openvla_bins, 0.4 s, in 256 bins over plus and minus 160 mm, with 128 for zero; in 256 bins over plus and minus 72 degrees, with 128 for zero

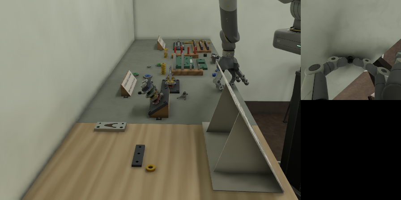R 401 -65 1546, 2 92 38, 87 -21 45, 14, tips 0 -21 159, 30 124 157, 0 16 161, -30 124 157. Base. Camera 552, -3 -92 -38

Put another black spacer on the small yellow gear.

128 126 127 128 128 128 0 128 131 127 128 121 133 128 125 127 128 123 132 128 128 128
